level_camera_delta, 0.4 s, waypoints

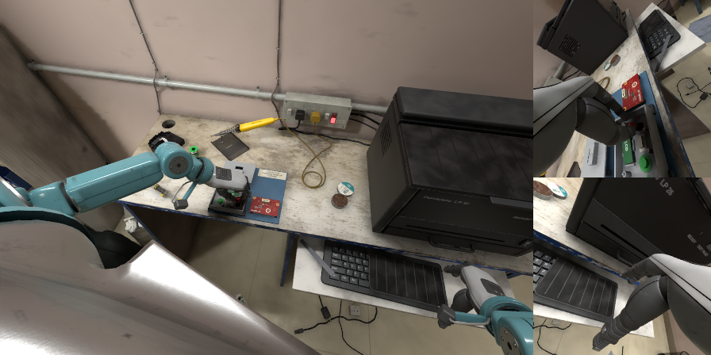R 381 558 105, 0 100 0, 52 0 85, 96, tips 15 -12 123, 21 106 124, 4 106 125. L -82 584 364, 7 99 11, -99 9 -14, 3, tips 15 -34 124, 16 -60 126, 6 -44 74. Base. Head 31 53. Camera 626, 0 80 60, 100 0 0

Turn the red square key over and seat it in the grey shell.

L500509500500500500501t500500500i500500500m500500498 B499500500
